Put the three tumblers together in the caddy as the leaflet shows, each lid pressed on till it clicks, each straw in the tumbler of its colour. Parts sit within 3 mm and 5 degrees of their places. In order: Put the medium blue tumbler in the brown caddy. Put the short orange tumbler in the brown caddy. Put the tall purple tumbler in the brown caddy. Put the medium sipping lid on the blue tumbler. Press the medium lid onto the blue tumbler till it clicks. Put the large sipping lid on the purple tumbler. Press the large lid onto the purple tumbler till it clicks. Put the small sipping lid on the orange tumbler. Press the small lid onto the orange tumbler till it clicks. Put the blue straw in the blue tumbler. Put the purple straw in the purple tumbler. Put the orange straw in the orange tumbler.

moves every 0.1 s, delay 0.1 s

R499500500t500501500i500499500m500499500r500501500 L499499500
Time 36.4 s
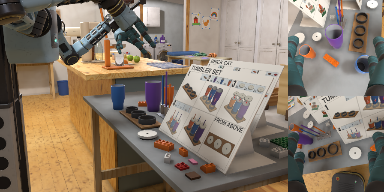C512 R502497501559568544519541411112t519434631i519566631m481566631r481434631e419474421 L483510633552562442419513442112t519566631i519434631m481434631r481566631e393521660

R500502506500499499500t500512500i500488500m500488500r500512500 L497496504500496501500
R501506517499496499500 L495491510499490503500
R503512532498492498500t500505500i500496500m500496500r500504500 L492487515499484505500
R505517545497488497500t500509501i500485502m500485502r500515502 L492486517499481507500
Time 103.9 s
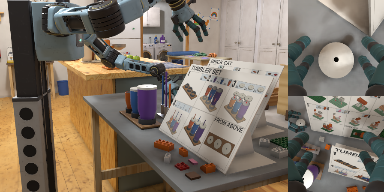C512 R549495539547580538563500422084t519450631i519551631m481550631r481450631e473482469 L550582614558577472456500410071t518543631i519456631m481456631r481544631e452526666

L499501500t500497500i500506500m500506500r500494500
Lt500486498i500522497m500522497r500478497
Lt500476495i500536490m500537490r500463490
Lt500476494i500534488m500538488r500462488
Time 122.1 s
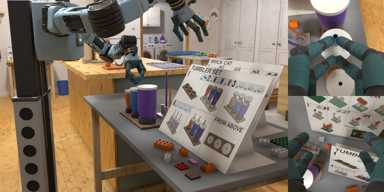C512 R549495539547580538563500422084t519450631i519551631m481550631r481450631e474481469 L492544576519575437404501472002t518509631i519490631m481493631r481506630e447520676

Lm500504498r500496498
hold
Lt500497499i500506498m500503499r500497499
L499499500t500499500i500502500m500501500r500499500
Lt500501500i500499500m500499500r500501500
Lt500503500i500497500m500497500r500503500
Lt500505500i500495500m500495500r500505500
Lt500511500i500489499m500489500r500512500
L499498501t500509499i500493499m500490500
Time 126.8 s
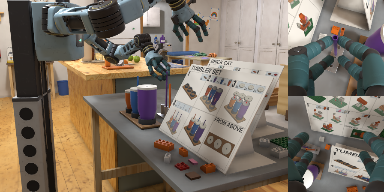C512 R549495539547580538563500422084t519450631i519551631m481550631r481450631e474482469 L523540579545572447424500435005t519509631i519488631m481490631r481510631e456520669

Lm500504501r500496501
L499498500m500505500r500495500
L499489500t500496499i500506499m500504498r500496498
L499478500t500492497i500511496m500509495r500491495
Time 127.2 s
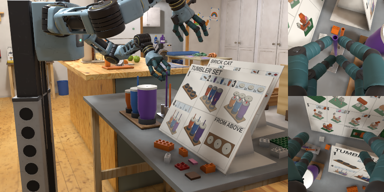C512 R549495539547580538563500422084t519450631i519551631m481550631r481450631e474482469 L523539579545572447424500435006t519510631i519488631m481493632r481507632e456520669

L499468500t500490496i500515494m500513493r500488493
L499462500m500512494
L499455500500502500500
L497450498500505500500
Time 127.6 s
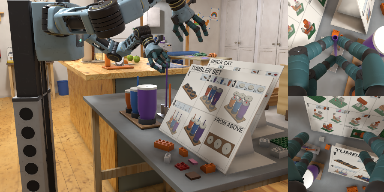C512 R549495539547580538563500422084t519450631i519551631m481550631r481450631e474482469 L523527579545572447423500436003t519508631i519489631m481494631r481506630e460516668

L494444494500509500500
L490441489500511500500
L486441483500513500500
L482445478500514500500
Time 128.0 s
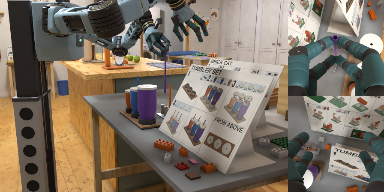C512 R549495539547580538563500422084t519450631i519551631m481550631r481450631e474482469 L521507576538572442416500445003t519508631i519489631m481494631r481506630e468507665

L478451473500514500500e522480475
L475459469499513500500
L473470465499512500500
L471479463500511500500
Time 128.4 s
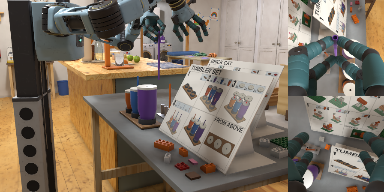C512 R549495539547580538563500422084t519450631i519551631m481550631r481450631e473482469 L513492565529572437409500459003t519508631i519489631m481494631r481506630e475500656

L471491464500510500500
L473502467500509500500
L481512477499507500500
L488518487499505500500
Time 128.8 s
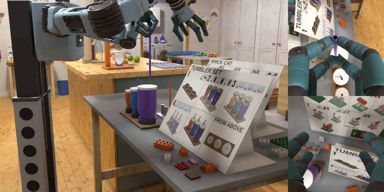C512 R549495539547580538563500422084t519450631i519551631m481550631r481450631e473482469 L504492553522573435405501469003t519508631i519489631m481494631r481506630e478498648

L494515496499503500500
hold
hold
hold
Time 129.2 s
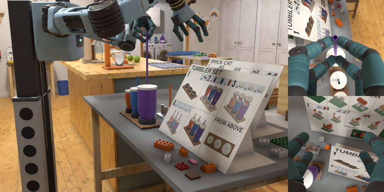C512 R549495539547580538563500422084t519450631i519551631m481550631r481450631e473482469 L502496552520572433404500472003t519508631i519489631m481494631r481506630e477501648

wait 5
L498505502
L498510503
L498512503
L499510502
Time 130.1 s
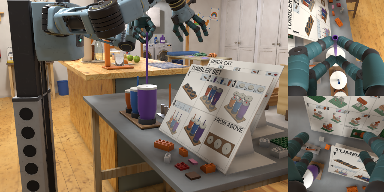C512 R549495539547580538563500422084t519450631i519551631m481550631r481450631e473482469 L502498552520572434404500472003t519508631i519489631m481494631r481506630e476503650

L499508501
L499506501
L498504501
hold
